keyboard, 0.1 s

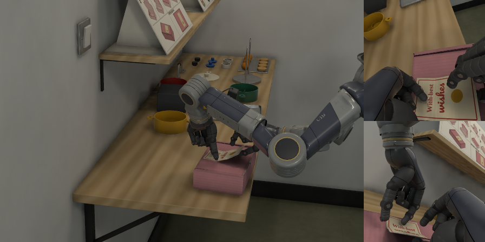R 176 703 1608, -65 73 22, -55 -65 53, 9, tips 15 29 124, 15 64 125, 6 43 74, -10 40 66, -21 39 59. L 110 719 1601, 29 94 -16, 10 -19 -98, 23, tips 15 -20 124, 15 -72 125, 7 -43 74, -10 -40 66, -22 -39 60. Base. Camera 799, 1 36 93, 100 -2 0

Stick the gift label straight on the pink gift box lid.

R> a2 r1 s1 i3 q3 l1 x1 L> z7 index 0 -1 0
